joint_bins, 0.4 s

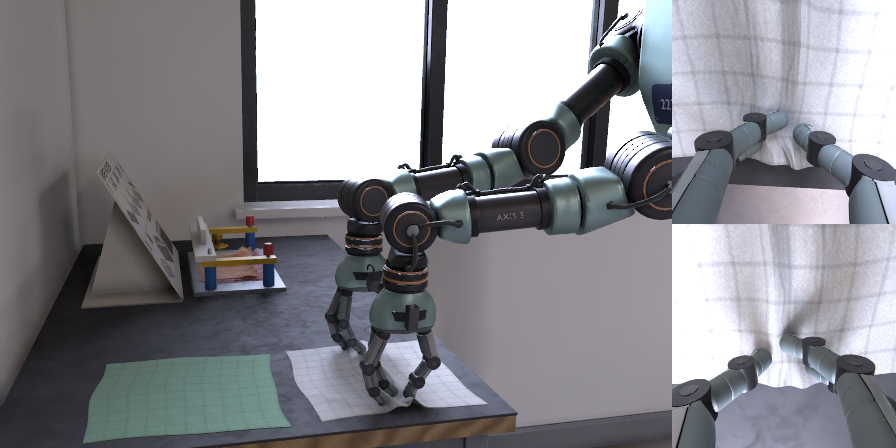R joints 47 -12 35 -6 -82 9, 629 -102 18, 1 4 -100, 100 2 1, 16, tips 0 -19 145, 12 5 147, -12 25 147. L joints 47 -14 36 -8 -82 12, 626 85 18, 2 -4 -100, -100 -2 -2, 14, tips 0 16 146, 12 -5 148, -12 -25 147. Torso joints 761. Base. Camera 906 947 426, -21 -96 -19, -98 21 1

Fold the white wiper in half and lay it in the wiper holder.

127 128 130 128 127 128 0 128 151 116 128 112 118 128 109 122 128 128 128 128 129 128 0 128 102 113 128 144 117 128 148 120 128 128 128 128
